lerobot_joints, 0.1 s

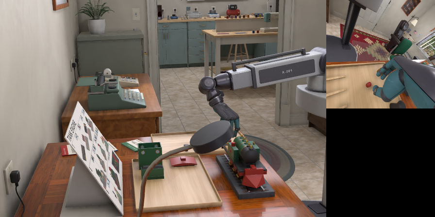R joints 4 82 70 29 -105 -127, 509 32 52, 1 1 -100, -57 82 1, 25, tips 15 27 122, 24 68 123, 6 67 122, -8 31 78, -18 32 70. Torso joints 586. Base. Camera 1175 1698 659, -21 -94 -26, -97 23 -3
{"j1.pos": 4.1, "j2.pos": 81.6, "j3.pos": 70.2, "j4.pos": 28.8, "j5.pos": -104.9, "j6.pos": -127.1, "grip.pos": 27, "thumb_x.pos": 15.4, "thumb_y.pos": 27.2, "thumb_z.pos": 122.0, "index_x.pos": 23.6, "index_y.pos": 67.8, "index_z.pos": 123.0, "middle_x.pos": 6.1, "middle_y.pos": 67.5, "middle_z.pos": 122.4, "ring_x.pos": -8.3, "ring_y.pos": 31.0, "ring_z.pos": 78.5, "little_x.pos": -18.3, "little_y.pos": 32.1, "little_z.pos": 70.4, "t1.pos": 586.2, "forward.pos": 0.0, "left.pos": 0.0, "turn_left.pos": 0.0}

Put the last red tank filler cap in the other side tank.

{"j1.pos": 5.0, "j2.pos": 80.6, "j3.pos": 73.0, "j4.pos": 27.4, "j5.pos": -105.7, "j6.pos": -130.1, "grip.pos": 28, "thumb_x.pos": 15.5, "thumb_y.pos": 26.9, "thumb_z.pos": 122.1, "index_x.pos": 23.6, "index_y.pos": 68.5, "index_z.pos": 123.0, "middle_x.pos": 6.1, "middle_y.pos": 67.0, "middle_z.pos": 122.4, "ring_x.pos": -8.4, "ring_y.pos": 31.1, "ring_z.pos": 77.8, "little_x.pos": -17.9, "little_y.pos": 32.5, "little_z.pos": 69.9, "t1.pos": 586.3, "forward.pos": 0.0, "left.pos": 0.0, "turn_left.pos": 0.0}
